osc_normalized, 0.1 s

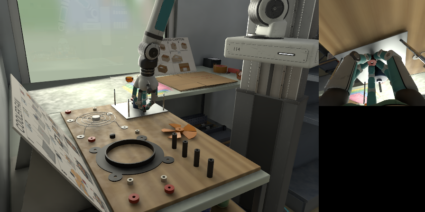R 373 -355 871, -5 -17 -99, 3 -99 16, 20, tips 0 -16 147, 20 -6 147, 11 15 147, -12 14 147, -16 -5 147. Base. Camera 1072 445 1243, -66 -67 -33, -71 70 1

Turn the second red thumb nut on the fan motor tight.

[0.000, 0.000, 0.000, 0.000, -0.005, -0.024, 0.95, 0.000, 0.008, -0.006, -0.007, 0.003, -0.010, -0.005, -0.006, -0.008, 0.005, -0.009, -0.007, 0.009, 0.003, -0.007, 0.000, 0.000, 0.000]
